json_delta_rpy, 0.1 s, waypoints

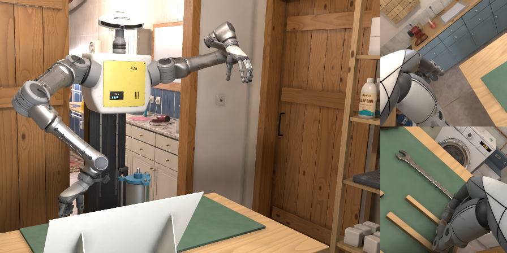R 465 -367 17, 0 0 -100, 13 -99 0, 0, tips 18 38 122, 19 63 123, 7 47 77, -11 43 69. L 521 340 553, 0 0 -100, -100 0 0, 104, tips 9 10 133, 25 -112 135, 7 -113 135, -11 -113 131. Base. Camera 1878 -829 626, -81 56 -16, 56 83 4

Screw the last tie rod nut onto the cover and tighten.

{"right": {"position": {"x": 0.1, "y": 0.6, "z": 2.3}, "rotation": {"roll": 0.0, "pitch": -0.3, "yaw": -0.8}, "thumb": {"thumb_x": -0.1, "thumb_y": 6.8, "thumb_z": -1.7}, "index": {"index_x": 1.0, "index_y": -6.1, "index_z": -2.8}, "middle": {"middle_x": 0.0, "middle_y": 0.0, "middle_z": -3.0}, "ring": {"ring_x": 0.0, "ring_y": 0.0, "ring_z": -3.0}}, "left": {"rotation": {"roll": 0.0, "pitch": -0.1, "yaw": 0.0}}, "base": {"forward": 0.1, "left": 0.1, "turn_left": 0.0}}
